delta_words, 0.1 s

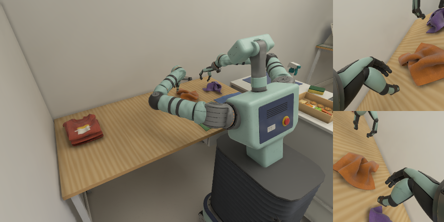R 264 613 1355, -10 99 10, -88 -13 45, 36, tips 12 15 104, 18 64 105, 3 63 106. L 48 618 1235, -2 99 13, 17 13 -98, 36, tips 13 -15 105, 18 -63 105, 3 -64 105. Base. Camera 1523, -2 55 84, 100 4 0

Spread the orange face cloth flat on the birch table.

R left 11 down 3 away 5 tipaway 2 ccw 5 tipright 1 open 1t501501500i500500500m500500500 L right 23 down 4 away 1 ccw 6 open 1t500500500i500500500m500500500 B500500500
